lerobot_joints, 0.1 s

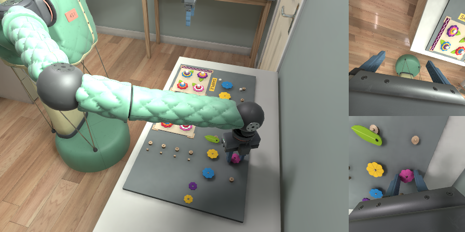R joints 97 47 -113 67 -79 75 -93, 949 -494 31, 0 0 -100, 93 36 0, 36. L joints 94 49 -84 119 -84 96 -110, 668 176 208, 0 0 -100, 0 -100 0, 110. Torso joints 582. Camera 839 -1006 739, -14 68 -72, 98 21 0
{"right_j1.pos": 97.1, "right_j2.pos": 46.6, "right_j3.pos": -112.8, "right_j4.pos": 67.4, "right_j5.pos": -78.8, "right_j6.pos": 74.9, "right_j7.pos": -92.8, "right_grip.pos": 33, "left_j1.pos": 93.9, "left_j2.pos": 49.4, "left_j3.pos": -84.0, "left_j4.pos": 118.5, "left_j5.pos": -84.0, "left_j6.pos": 96.4, "left_j7.pos": -110.4, "left_grip.pos": 100, "t1.pos": 581.7}

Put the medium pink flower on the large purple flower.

{"right_j1.pos": 97.3, "right_j2.pos": 46.6, "right_j3.pos": -112.7, "right_j4.pos": 67.5, "right_j5.pos": -78.8, "right_j6.pos": 75.1, "right_j7.pos": -92.8, "right_grip.pos": 32, "left_j1.pos": 93.9, "left_j2.pos": 49.4, "left_j3.pos": -84.0, "left_j4.pos": 118.6, "left_j5.pos": -84.0, "left_j6.pos": 96.4, "left_j7.pos": -110.3, "left_grip.pos": 100, "t1.pos": 581.8}
